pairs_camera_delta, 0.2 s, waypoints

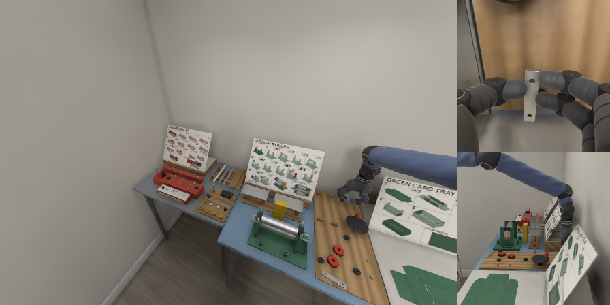R 728 297 930, 1 82 57, -89 -25 37, 11, tips 0 -19 159, 15 14 159, -15 13 161. Base. Camera 829, -1 -83 -56

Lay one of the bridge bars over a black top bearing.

position x=-18 y=-33 z=-15 rotation rx=-0.1 ry=-0.1 rz=+0.0 grip=-11 thumb thumb_x=+0 thumb_y=+7 thumb_z=-4 index index_x=+0 index_y=-2 index_z=-1 middle middle_x=+0 middle_y=-9 middle_z=-5 | base forward=+0 left=+0 turn_left=+0.0
